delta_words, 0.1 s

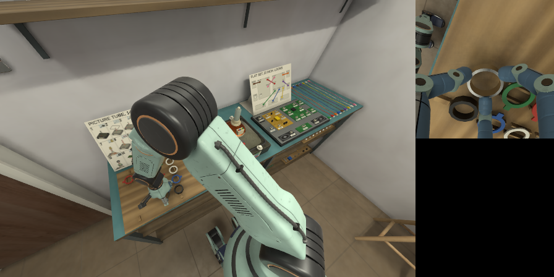R -212 703 216, 0 100 0, -48 0 88, 37, tips 0 -26 145, 23 13 145, -23 15 145. Base. Camera 738, 0 77 63, 100 0 0

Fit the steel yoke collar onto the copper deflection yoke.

R right 13 up 36 away 11 ccw 2 close 15t500531483i464480475m537478473
